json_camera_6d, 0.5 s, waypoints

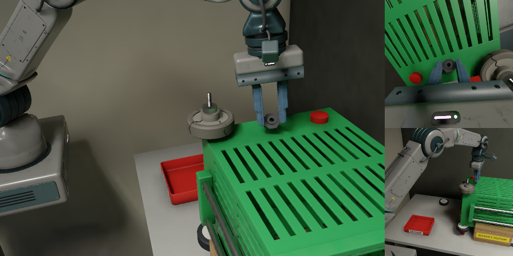R 144 -21 683, 15 89 42, -99 13 8, 29. Base. Camera 691, -7 -88 -47
{"arm": {"position": [0.144, -0.021, 0.683], "rotation": [-0.017, 0.428, -0.904, -0.988, 0.129, 0.080], "gripper": 0.029}, "base": [0.000, 0.000, 0.000]}

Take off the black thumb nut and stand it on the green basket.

{"arm": {"position": [0.141, -0.022, 0.687], "rotation": [-0.054, 0.734, -0.677, -0.985, 0.072, 0.158], "gripper": 0.000}, "base": [0.000, 0.000, 0.000]}
